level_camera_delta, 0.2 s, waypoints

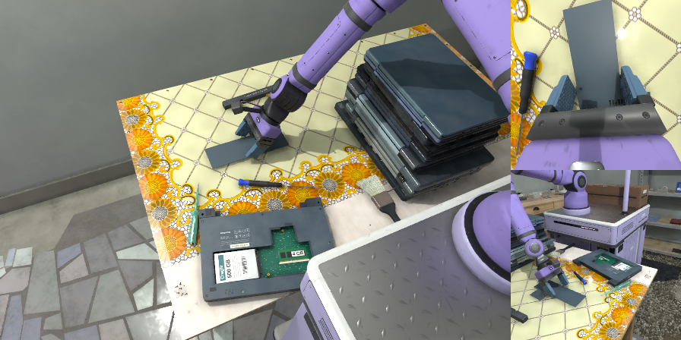R 6 772 602, -54 81 -23, -39 0 92, 74. Camera 798, 3 83 55, 100 -4 0

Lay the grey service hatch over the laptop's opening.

R502472490500500500494
